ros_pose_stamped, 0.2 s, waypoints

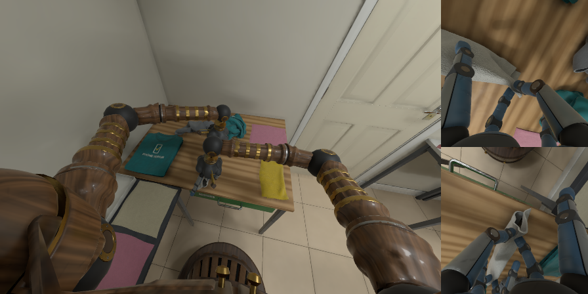R 500 161 883, 7 17 -98, 39 90 18, 2, tips 0 -9 179, 124 0 174, -1 12 179, -116 0 177. L 715 162 883, 7 17 -98, 38 90 19, 2, tips 0 11 179, 123 0 175, 0 -11 178, -122 0 175. Base. Head 11 49. Camera 115 16 1593, 64 12 -76, 18 -98 0
right_pose: {position: {x: 0.4997, y: 0.1608, z: 0.8834}, orientation: {x: 0.199, y: 0.976, z: 0.090, w: 0.019}}
right_gripper: {position: 0.0015}
right_thumb: {thumb_x: 0.0000, thumb_y: -0.0089, thumb_z: 0.1789}
right_index: {index_x: 0.1239, index_y: 0.0005, index_z: 0.1742}
right_middle: {middle_x: -0.0005, middle_y: 0.0123, middle_z: 0.1795}
right_ring: {ring_x: -0.1157, ring_y: 0.0000, ring_z: 0.1765}
left_pose: {position: {x: 0.7152, y: 0.1621, z: 0.8830}, orientation: {x: 0.198, y: 0.976, z: 0.092, w: 0.018}}
left_gripper: {position: 0.0019}
left_thumb: {thumb_x: 0.0000, thumb_y: 0.0107, thumb_z: 0.1792}
left_index: {index_x: 0.1226, index_y: -0.0003, index_z: 0.1750}
left_middle: {middle_x: 0.0005, middle_y: -0.0107, middle_z: 0.1784}
left_ring: {ring_x: -0.1224, ring_y: -0.0001, ring_z: 0.1751}
base: {forward: 0.0000, left: 0.0000, turn_left: 0.000}
head: {pan: 0.184, tilt: 0.855}

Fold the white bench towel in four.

right_pose: {position: {x: 0.5001, y: 0.1438, z: 0.8700}, orientation: {x: 0.199, y: 0.971, z: 0.130, w: 0.026}}
right_gripper: {position: 0.0000}
right_thumb: {thumb_x: 0.0000, thumb_y: 0.0137, thumb_z: 0.1636}
right_index: {index_x: 0.1288, index_y: 0.0004, index_z: 0.1709}
right_middle: {middle_x: -0.0005, middle_y: -0.0220, middle_z: 0.1548}
right_ring: {ring_x: -0.1153, ring_y: 0.0000, ring_z: 0.1767}
left_pose: {position: {x: 0.7145, y: 0.1452, z: 0.8705}, orientation: {x: 0.196, y: 0.971, z: 0.132, w: 0.025}}
left_gripper: {position: 0.0000}
left_thumb: {thumb_x: 0.0000, thumb_y: -0.0122, thumb_z: 0.1641}
left_index: {index_x: 0.1287, index_y: -0.0003, index_z: 0.1706}
left_middle: {middle_x: 0.0003, middle_y: 0.0207, middle_z: 0.1562}
left_ring: {ring_x: -0.1287, ring_y: 0.0000, ring_z: 0.1703}
base: {forward: -0.0002, left: 0.0001, turn_left: 0.000}
